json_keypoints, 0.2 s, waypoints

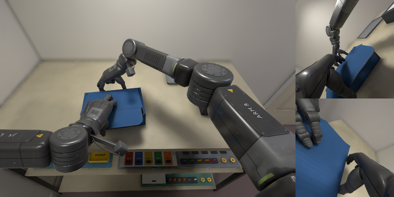R 622 20 56, 1 0 -100, 12 99 0, 80, tips 14 -1 124, 23 95 125, 6 94 125, -10 40 66, -21 39 60. L 449 46 97, 44 -2 -90, -82 39 -42, 96, tips 17 13 122, 24 -106 124, 7 -106 125, -10 -40 66, -21 -39 60. Base. Head -13 42. Camera 120 -17 525, 66 -16 -73, -22 -98 2
{"right": {"points": [621.7, 20.4, 176.1, 616.3, -29.2, 56.0, 628.5, 70.0, 56.1], "thumb": [14.3, -0.6, 124.3], "index": [22.8, 94.6, 125.3], "middle": [6.2, 94.1, 125.2], "ring": [-9.8, 40.1, 66.4], "little": [-21.5, 38.9, 59.9]}, "left": {"points": [396.0, 48.7, 204.8, 401.5, 68.2, 73.1, 496.9, 23.3, 121.5], "thumb": [16.7, 13.2, 122.3], "index": [24.1, -106.0, 124.0], "middle": [6.7, -106.5, 125.0], "ring": [-10.0, -39.7, 65.9], "little": [-21.4, -39.0, 59.8]}, "base": [0.0, 0.0, 0.000], "head": [-0.221, 0.727]}

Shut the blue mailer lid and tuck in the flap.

{"right": {"points": [620.5, 21.2, 176.0, 615.3, -28.6, 55.9, 626.9, 71.0, 56.0], "thumb": [15.5, -0.3, 124.7], "index": [24.2, 94.9, 125.3], "middle": [6.2, 93.9, 125.2], "ring": [-10.6, 40.2, 66.4], "little": [-21.1, 38.9, 60.2]}, "left": {"points": [397.8, 48.2, 204.7, 406.0, 68.4, 73.3, 500.4, 23.4, 123.5], "thumb": [14.6, 12.1, 122.3], "index": [24.1, -106.3, 123.6], "middle": [6.7, -106.4, 125.0], "ring": [-10.0, -40.5, 66.7], "little": [-21.6, -39.1, 59.4]}, "base": [0.1, 0.0, 0.000]}
